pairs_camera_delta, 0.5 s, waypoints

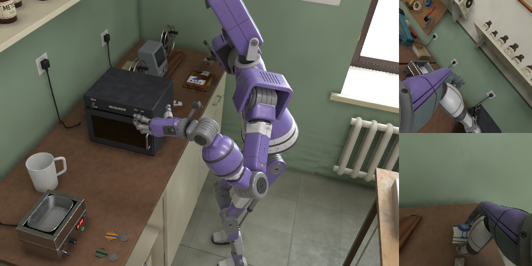R 57 -434 2337, -49 41 77, 59 -49 64, 30, tips 14 15 124, 15 77 125, 6 45 63, -10 42 56. L -159 -69 1311, -41 -45 79, 90 -33 29, 96, tips 15 12 123, 21 -106 124, 4 -106 125, -13 -107 122. Base. Camera 1205, 4 -77 -63

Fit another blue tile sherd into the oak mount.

R: position x=-11 y=+8 z=-28 rotation rx=+1.4 ry=-26.7 rz=-22.0 grip=-15 thumb thumb_x=+1 thumb_y=+20 thumb_z=-3 index index_x=+2 index_y=-19 index_z=-3 middle middle_x=+0 middle_y=+0 middle_z=+0 ring ring_x=+0 ring_y=+0 ring_z=+0 | L: position x=+0 y=+1 z=+0 rotation rx=+0.0 ry=+0.0 rz=+0.0 | base forward=+0 left=+0 turn_left=+0.0
